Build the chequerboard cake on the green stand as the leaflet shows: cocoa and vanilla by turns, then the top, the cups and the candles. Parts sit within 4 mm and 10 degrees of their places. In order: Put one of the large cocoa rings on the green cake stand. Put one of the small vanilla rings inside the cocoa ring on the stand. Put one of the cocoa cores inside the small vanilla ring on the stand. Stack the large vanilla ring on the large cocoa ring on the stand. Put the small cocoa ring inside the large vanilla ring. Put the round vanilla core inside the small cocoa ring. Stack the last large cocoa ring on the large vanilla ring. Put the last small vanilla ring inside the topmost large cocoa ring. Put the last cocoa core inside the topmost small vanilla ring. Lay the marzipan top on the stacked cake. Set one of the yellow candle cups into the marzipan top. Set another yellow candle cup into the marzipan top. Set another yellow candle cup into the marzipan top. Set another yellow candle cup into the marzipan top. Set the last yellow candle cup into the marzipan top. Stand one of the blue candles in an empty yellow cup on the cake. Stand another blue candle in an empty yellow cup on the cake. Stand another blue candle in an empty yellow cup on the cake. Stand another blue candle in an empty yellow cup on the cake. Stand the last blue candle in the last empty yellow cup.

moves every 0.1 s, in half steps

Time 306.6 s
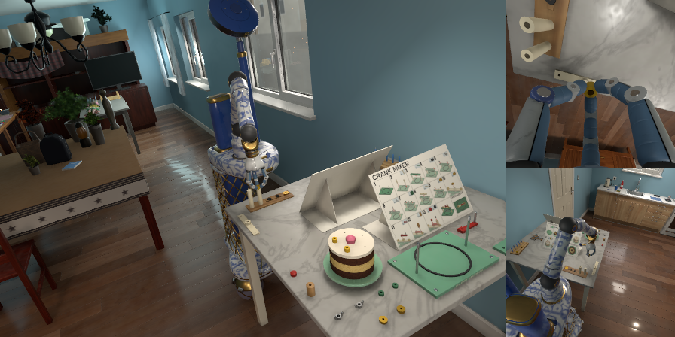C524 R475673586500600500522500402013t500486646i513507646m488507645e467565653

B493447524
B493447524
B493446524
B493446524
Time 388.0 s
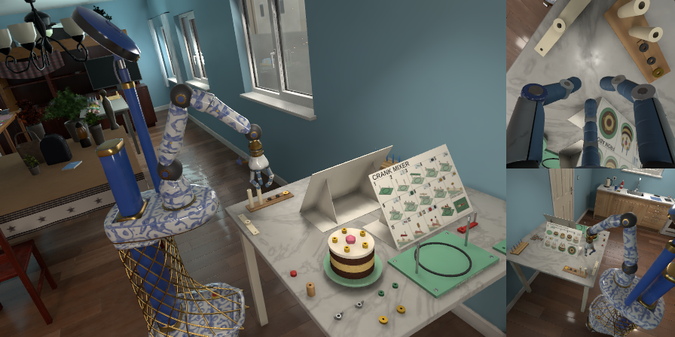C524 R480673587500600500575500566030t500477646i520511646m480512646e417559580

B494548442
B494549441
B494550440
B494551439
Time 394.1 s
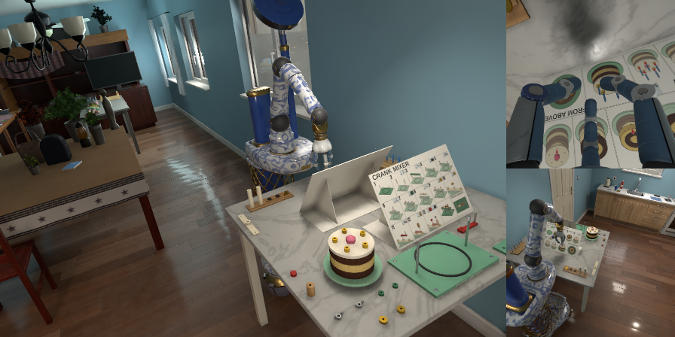C524 R555673608500600500591500458030t500477646i520511646m480512646e524559663

R504500502
R519502511500496500500
R541504520500490500500
R566506533500486500500
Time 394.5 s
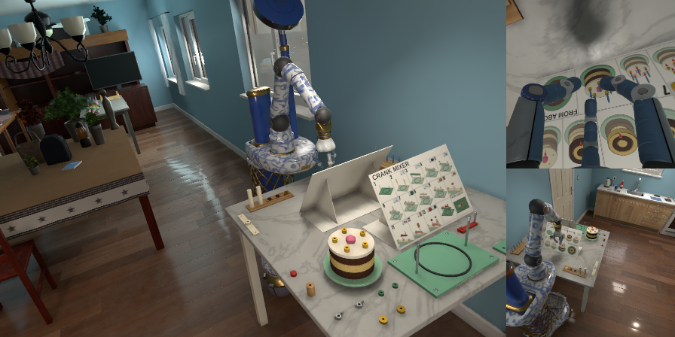C524 R561673611500600500593500463030t500477646i520511646m480512646e525559663

R582508542500482500500
R593510549500480500500
R597510549500480500500
R597510549500480498500
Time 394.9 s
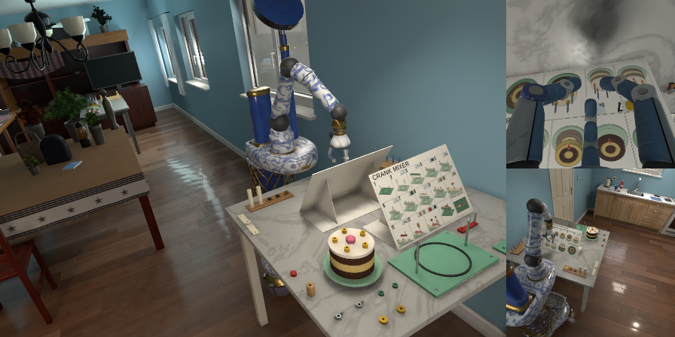C524 R581675622499600500597501477030t500477646i520511646m480512646e533560663

R597510549500478498500
R599510551500478498500
R597510549502480500500
R597510549502480500500
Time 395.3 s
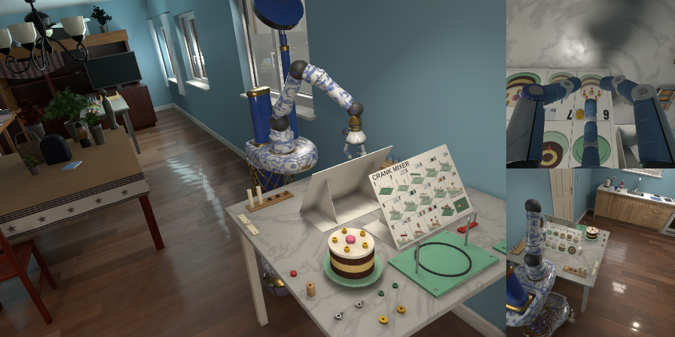C524 R602678633499600500600501493030t500477646i520511646m480512646e543565661

R597512547500478498500
R599512549500478498500
R597512549500480498500
R597512547500480498500
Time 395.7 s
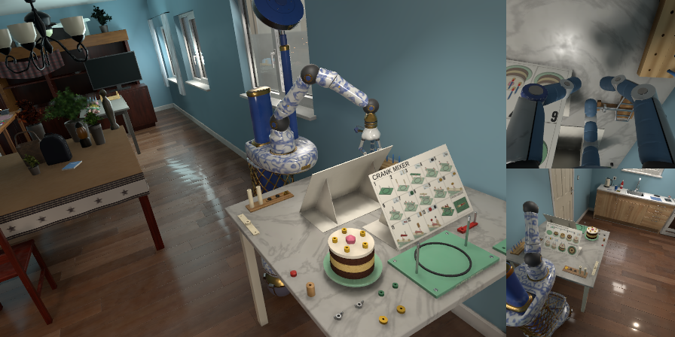C524 R623680644499600500600501509030t500477646i520511646m480512646e556572661

R597512547500478498500
R595514547500478498500
R595516547500480498500
R597516547500480498500
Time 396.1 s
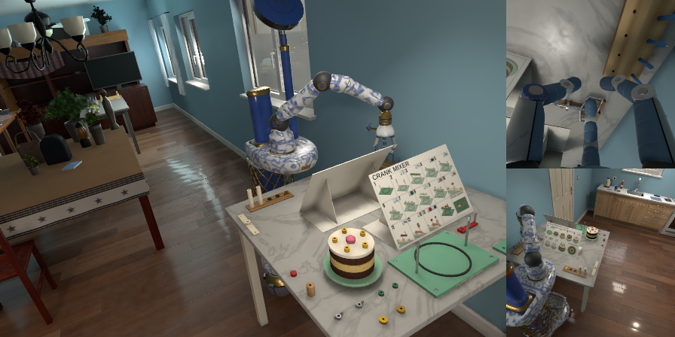C524 R644684655499600501597501525030t500477646i520511646m480512646e570583662

R595518547500478498500
R588524543500480498500
R580528538498482496500
R558532527498486496500
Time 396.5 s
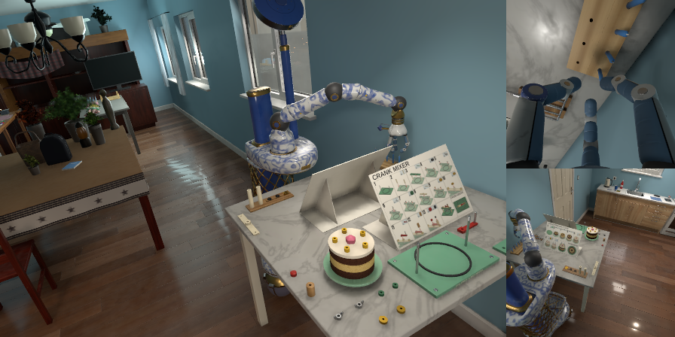C524 R663689664499600500592501538030t500477646i520511646m480512646e584600668

R533530514500490498500
R514518505
hold
hold
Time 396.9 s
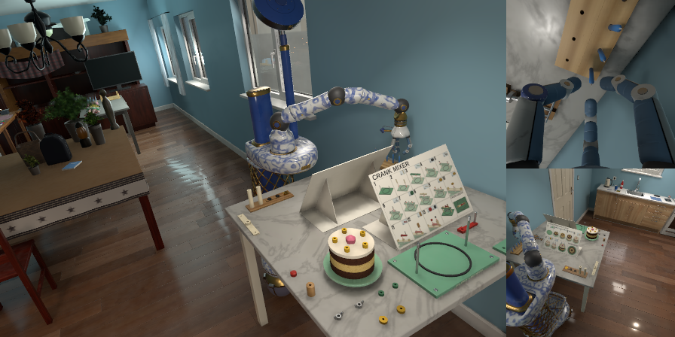C524 R665692666499600500591501541030t500477646i520511646m480512646e588606670

hold
R500516500
R502534500
R502548500
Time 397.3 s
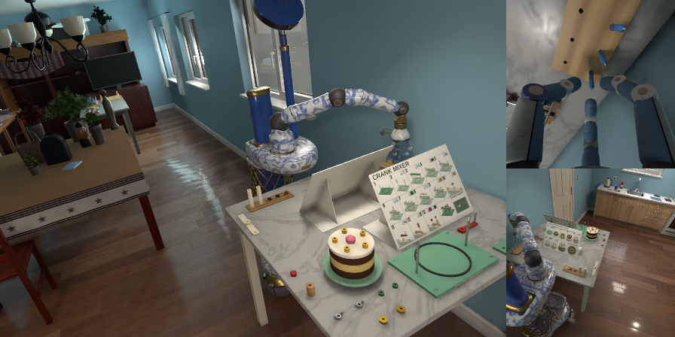C524 R666697666499600500591500541030t500477646i520511646m480512646e588608670

R502550500
R500536500
R500516500
hold
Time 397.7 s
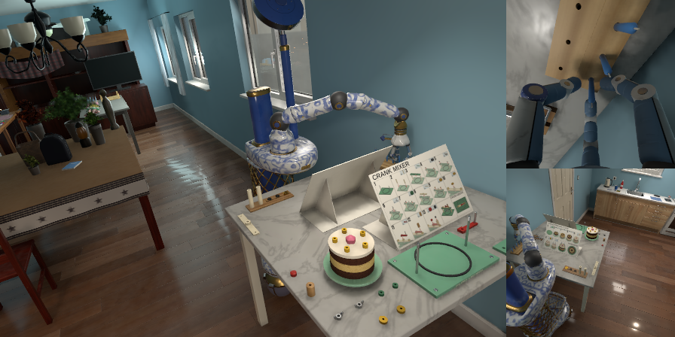C524 R666704666499600500591500541030t500477646i520511646m480512646e590612669

hold
R500500500
hold
Rt500502500i498499500m501499500
Rt500504500i496498500m503498500
Rt500504500i496498500
Rt500504500i496498500m503498500
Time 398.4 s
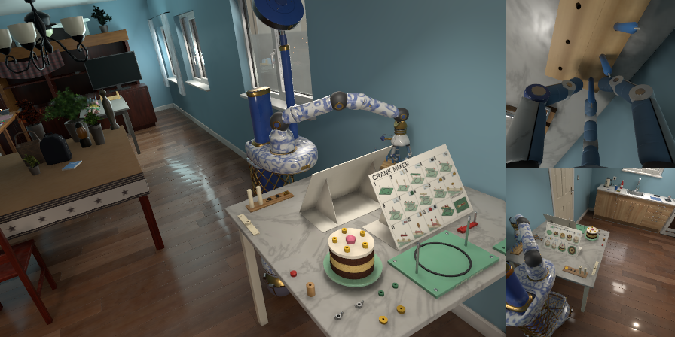C524 R666704666500600500591500541024t500480646i517510647m482510646e590612669

Rt500504500i496498500m503498500
Rt500504500i496498500m503498500
Rt500504500i496498500m503498500
Rt500504500i496497500m504498500
